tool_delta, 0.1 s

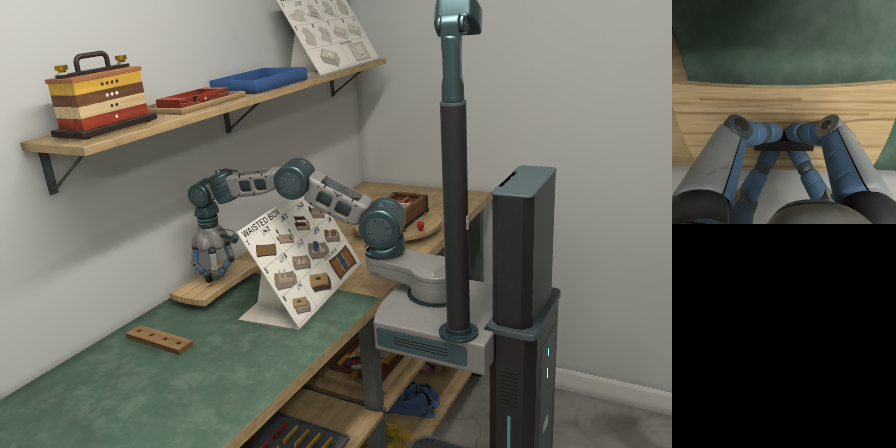R -438 763 1702, -5 100 5, -97 -3 -25, 17, tips 0 -16 156, 16 0 156, 0 20 157, -21 0 156. Base. Camera 817, -3 35 94, 100 9 0

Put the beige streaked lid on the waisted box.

R473456481499501497485t500526482i461500469m500456466r543500468 B500500500
